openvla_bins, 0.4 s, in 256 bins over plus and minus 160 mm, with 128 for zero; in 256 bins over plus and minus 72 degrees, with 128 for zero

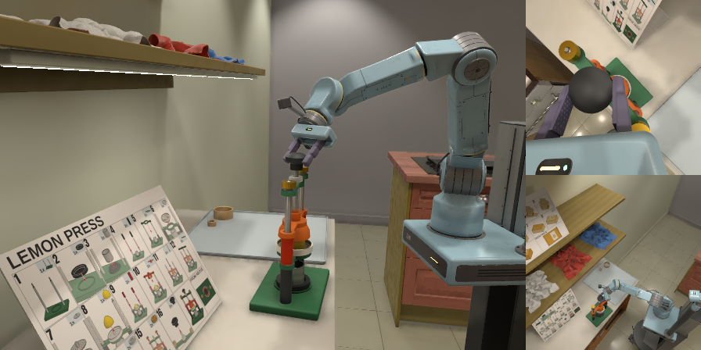R 62 -40 952, -54 78 -33, -67 -16 72, 49. Base. Camera 495, 1 -98 -22

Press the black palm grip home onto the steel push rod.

128 120 126 128 128 128 110 128 128 128
